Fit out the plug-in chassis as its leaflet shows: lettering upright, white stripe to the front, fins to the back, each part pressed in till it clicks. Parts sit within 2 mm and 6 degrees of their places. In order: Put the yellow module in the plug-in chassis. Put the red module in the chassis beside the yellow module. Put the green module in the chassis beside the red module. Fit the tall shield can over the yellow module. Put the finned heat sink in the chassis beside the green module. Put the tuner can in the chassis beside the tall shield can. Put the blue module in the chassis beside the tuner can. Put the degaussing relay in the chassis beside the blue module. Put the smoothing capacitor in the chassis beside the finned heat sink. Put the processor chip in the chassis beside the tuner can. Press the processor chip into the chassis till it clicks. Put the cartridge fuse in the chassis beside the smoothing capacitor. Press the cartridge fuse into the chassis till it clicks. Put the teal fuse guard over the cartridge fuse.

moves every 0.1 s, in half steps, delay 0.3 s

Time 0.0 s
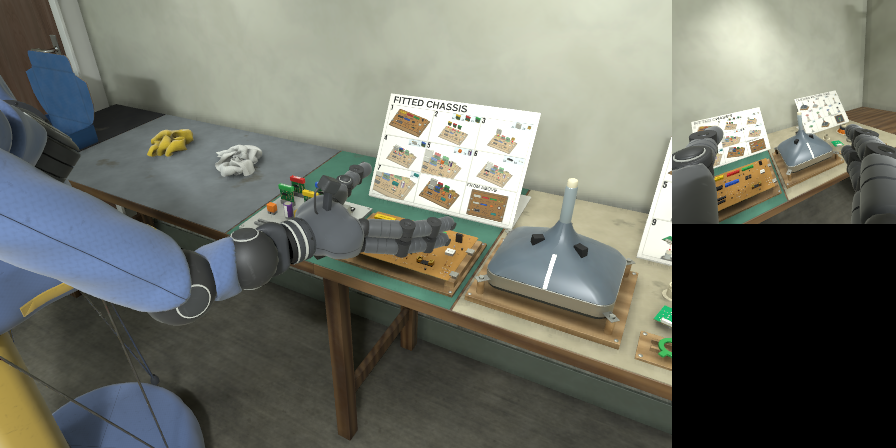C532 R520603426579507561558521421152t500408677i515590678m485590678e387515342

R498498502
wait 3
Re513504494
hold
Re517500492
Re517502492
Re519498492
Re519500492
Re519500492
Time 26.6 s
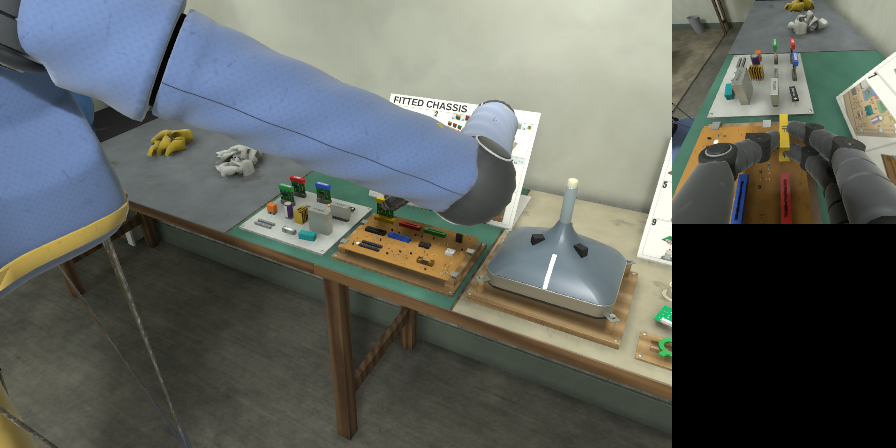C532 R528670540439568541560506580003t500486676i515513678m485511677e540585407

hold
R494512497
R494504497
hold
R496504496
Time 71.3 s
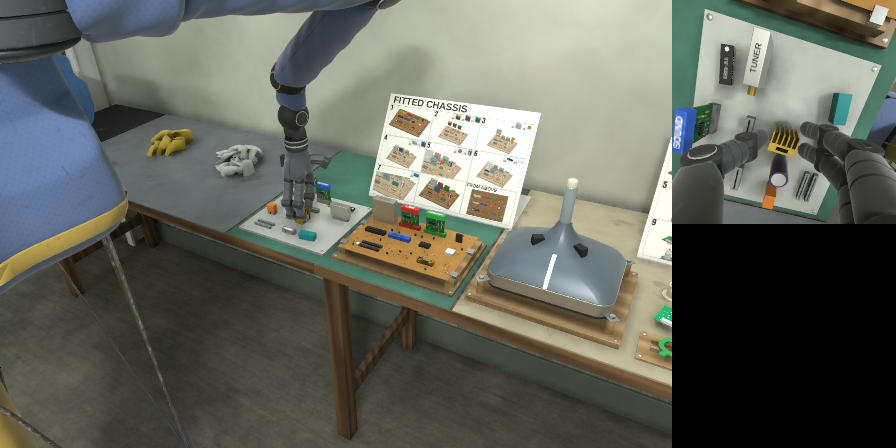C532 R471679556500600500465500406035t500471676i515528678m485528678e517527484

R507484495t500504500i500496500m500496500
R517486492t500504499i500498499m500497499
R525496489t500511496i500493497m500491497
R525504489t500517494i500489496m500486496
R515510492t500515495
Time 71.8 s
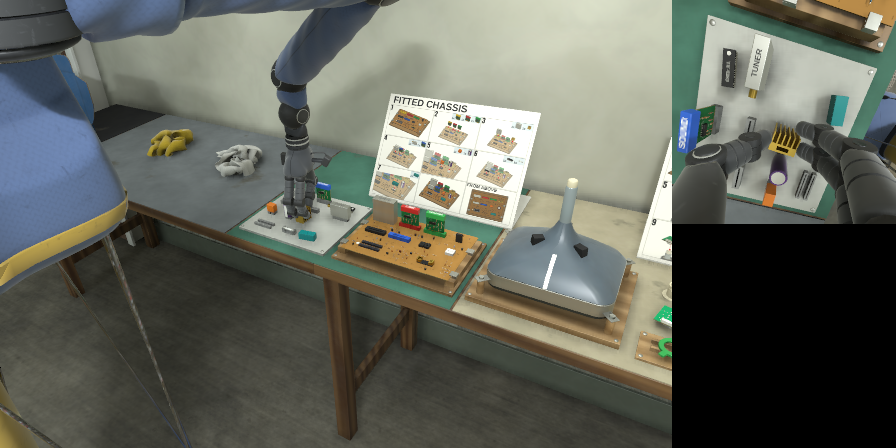C532 R473677555501600500465500406029t500473677i515524678m485527678e519525483

R504508498i500493498m500484495
Ri500497500m500484496
R496502500t500509497i500500501m500486496
Rt500508498i500502502m500487497
Rt500506498i500503501m500488497
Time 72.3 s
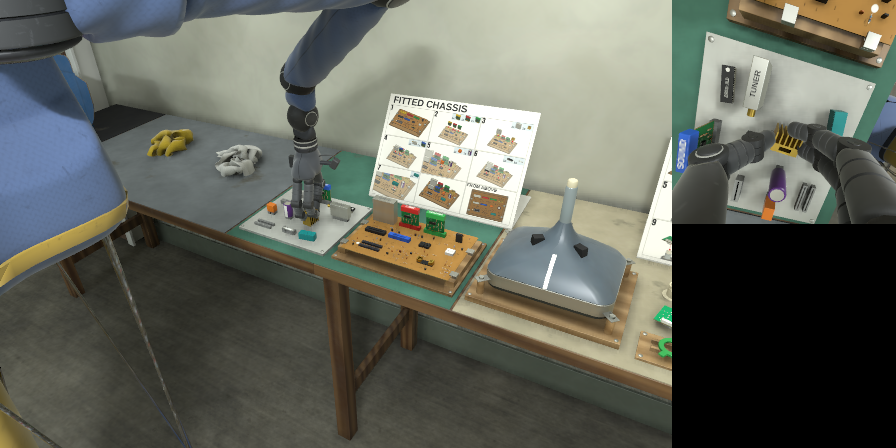C532 R477679554500600500465500406020t500478675i515513674m485528678e520526481

Rt500504499m500491498
Rt500502499i500500499m500497499
Rt500500499m500501500
Rt500499499i500500499m500503500
Rt500498500i500503500m500503500
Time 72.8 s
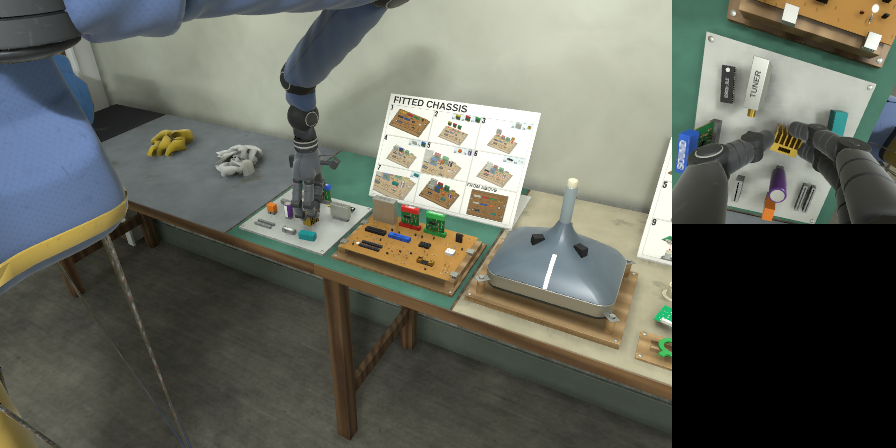C532 R477679554500600500465500406023t500476676i515515675m485528678e520526481

R496498498t500496500i500505500m500504500
Rt500491501i500514502m500507500
Ri500514503m500503500
Ri500512503m500500499
Ri500507502m500498500
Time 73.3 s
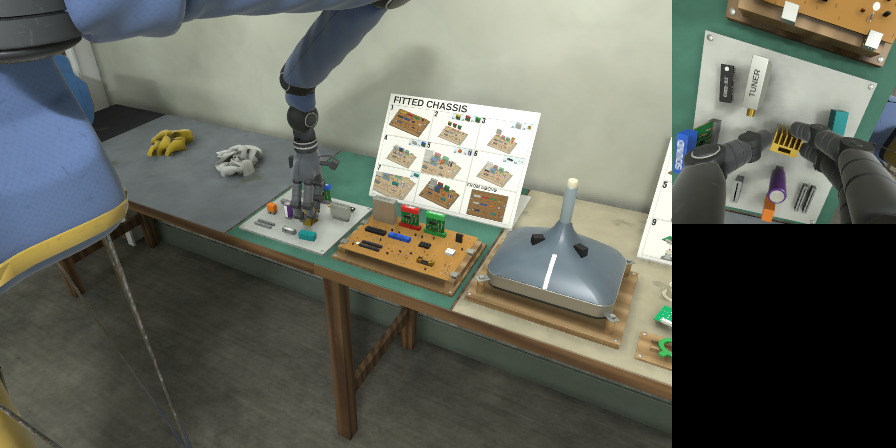C532 R477680554500600500465500406033t500471676i515520675m485534679e520527481

Rm500498500
Ri500502500
R498496500t500499500
R498490500e497494506
R496480500
R496470498
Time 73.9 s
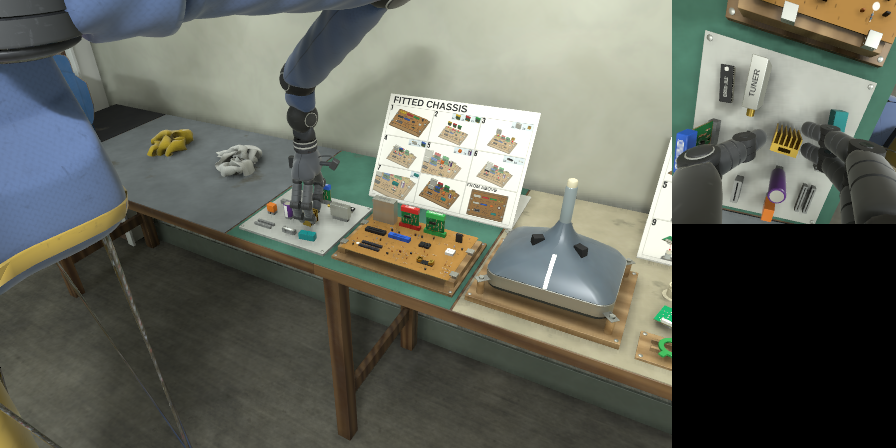C532 R477680554500600500465500406044t500466676i515532678m485533678e520526481

R498462500
R498468498
R498472500
R498484500
hold
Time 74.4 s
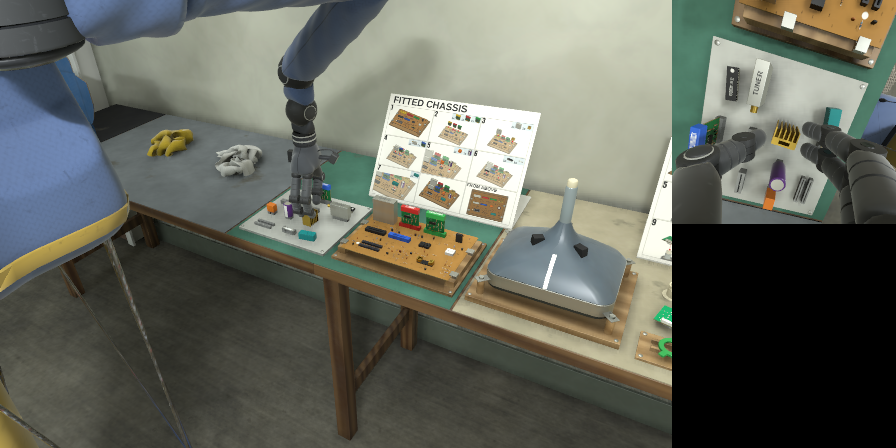C532 R476674554500600500465500406045t500465676i515533678m485533678e521521480

hold
hold
R496498498500466500500t500503500i500496500m500495500
R494498499500434500500t500504500
R492500499500420500500t500502500i500498500m500498500
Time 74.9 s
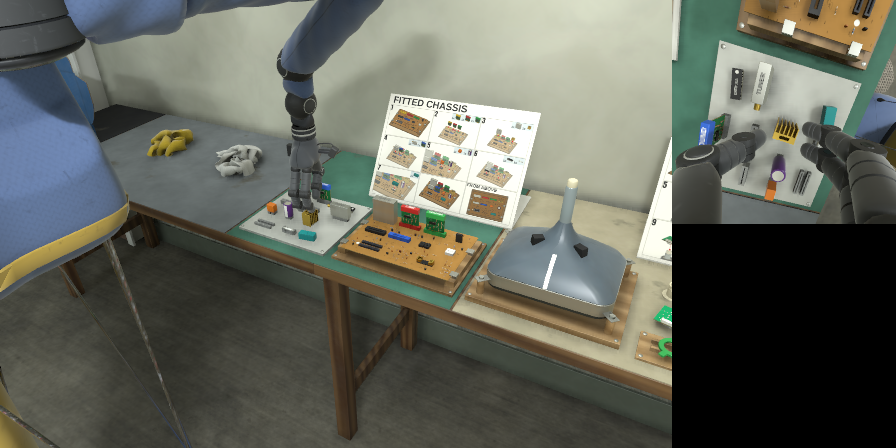C532 R477671554500600500465500406045t500465676i515533678m485533678e522520480

R492502499500418498500t500509498i500493498m500493498e487496514
R494502499500418498500t500502500i500498500m500498500
R496504498500420500500t500507499i500494499m500494499
R496504498500420500500t500497501i500502501m500502501e504520498
R496504498500422500500e513536488
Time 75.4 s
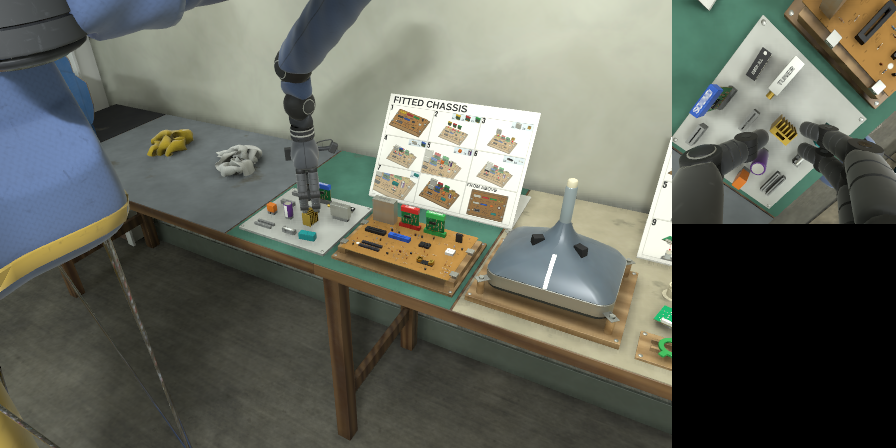C532 R475672553501600500531499405031t500473675i515526677m485526677e518515484

R498506498500438500500
R498502502500458500500
R496502500500480500500
R496498500500494500500
R498498498
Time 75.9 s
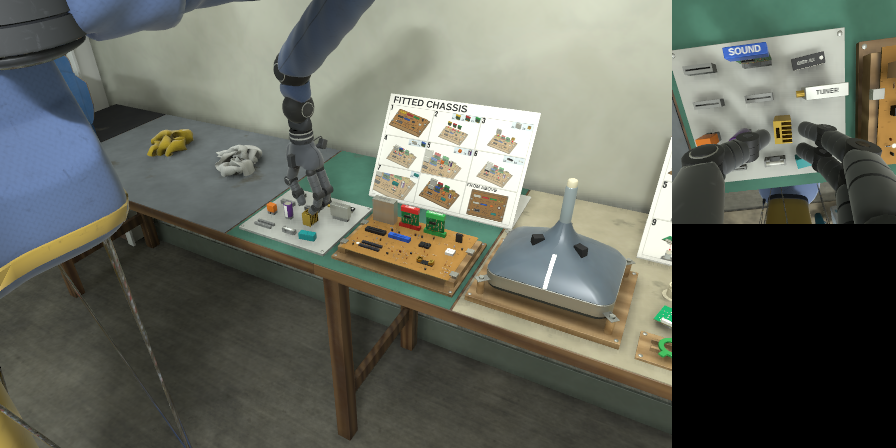C532 R475674553501600500579499439035t500470676i515528678m485528678e518517484

hold
hold
hold
hold
R496506500
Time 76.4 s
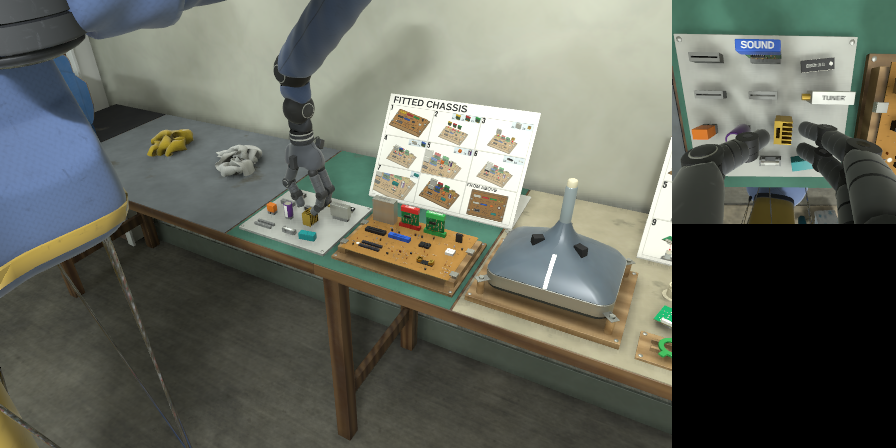C532 R475674553501600500581499441035t500470676i515528678m485528678e518516484

R496514500498500500500e496524502
R496520500e500536498
R498520502e502538496
R498516500e505536491
R498508500e507530489
R498502498e504522496
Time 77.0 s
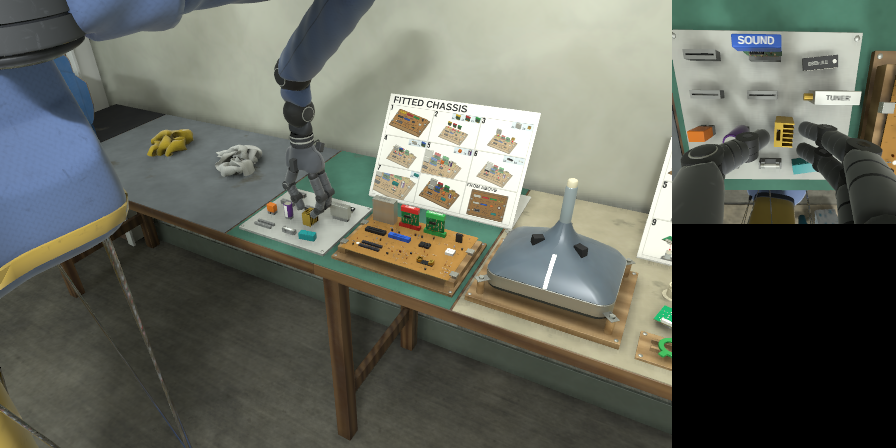C532 R475678554500600499581499441035t500470676i515528678m485528678e518522484

hold
hold
hold
R498500500t500503500i500496500m500495500
Rt500510500i500495500
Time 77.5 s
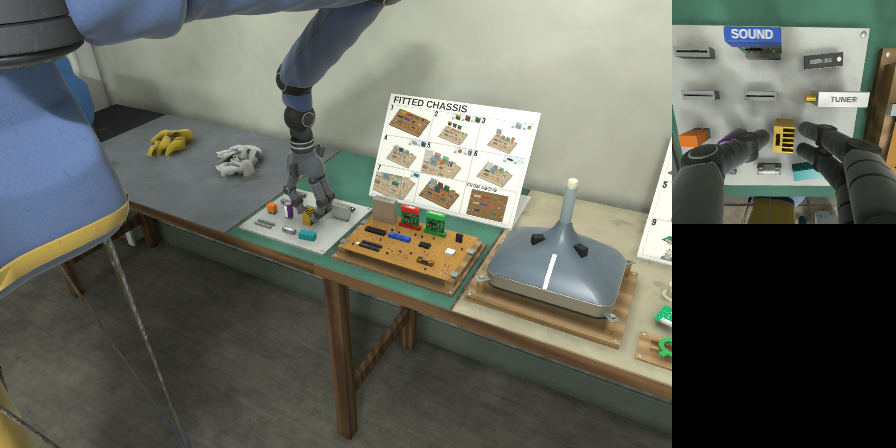C532 R475679553501600499581499441035t500470676i515528678m485528678e519525483

R498500500m500495500
R498500500t500504500i500495500m500495500
Ri500499500m500499500
R498496498t500509496i500492497m500492497
R498486498t500519492i500486495m500485494
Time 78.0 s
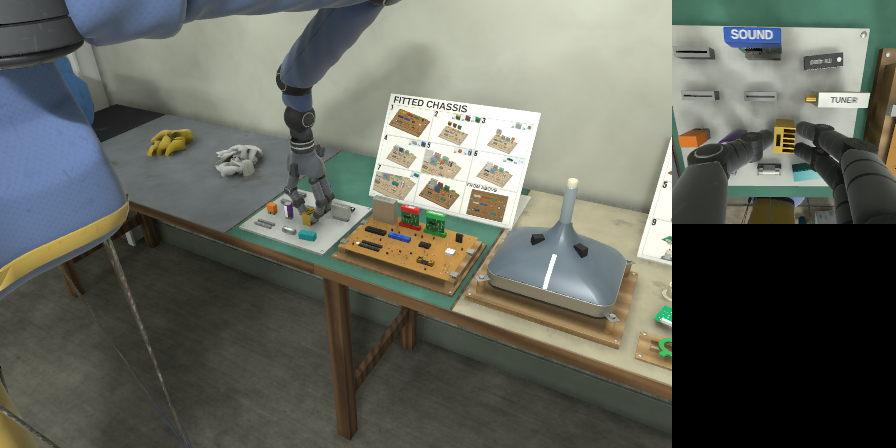C532 R475680554500600499581499441024t500477677i515524678m485524679e519526483

R498472500500504500500t500524490i500482494m500482493
R502454498500528500500t500523490i500483494
R506444495500554498500t500523490i500482493m500482493
R519438490502574498500
R531438486502580500500t500522491i500482494
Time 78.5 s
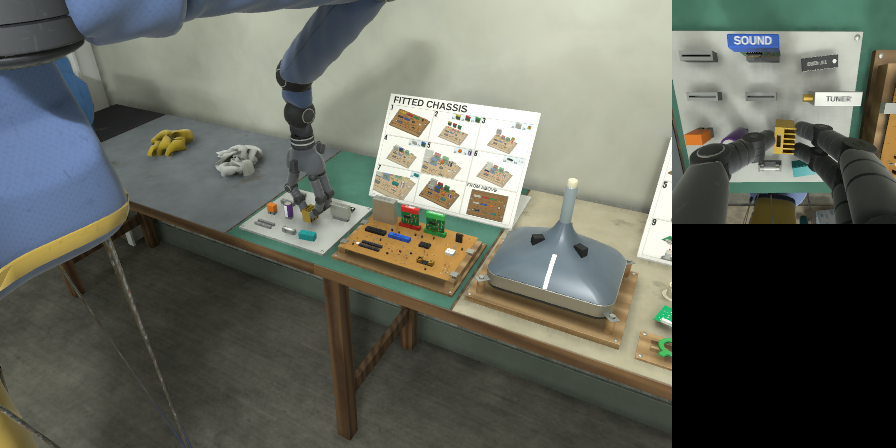C532 R475675553500600499576499435021t500479676i515523678m485522678e521523481

R542444481500584500500
R548452478500584500500e537496456
R554460476500584498500
R558464475500584498500
R559472473500584500500
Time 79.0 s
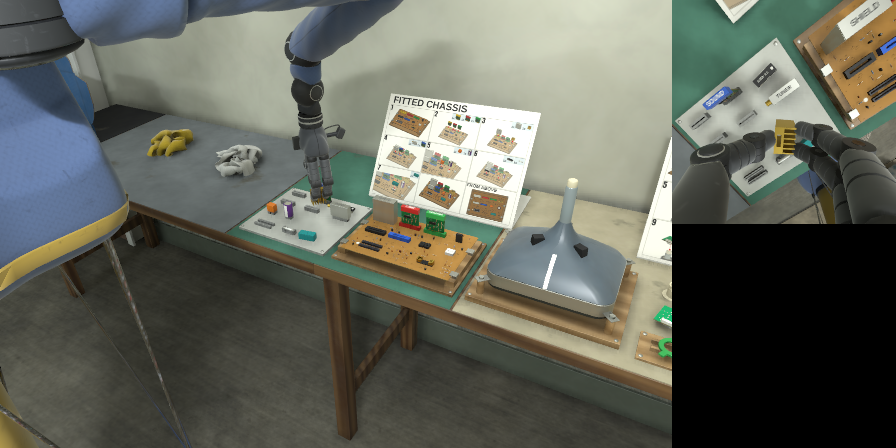C532 R484660549501600500515500401021t500479676i515522678m485522678e532521469

R561478473500584500500t500521491i500483494m500483494
R563486471500584500500
R563490471502584500500e529516450
R565492470502584498500
R565494472502582498500
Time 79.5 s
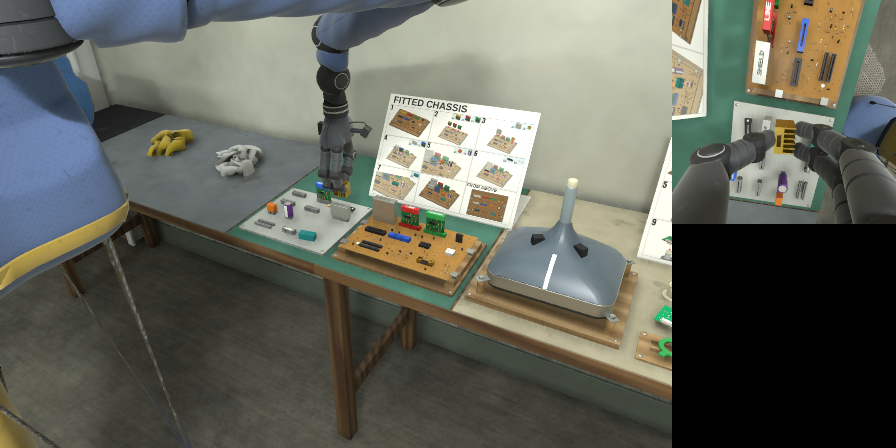C532 R501654542501600500442501419021t500479676i515522678m485522678e542524454

R565498470502584500500
R565498470502584500500
R565498470502584500500
R565498470500584500500e517520454
R565496472502584500500e515514458
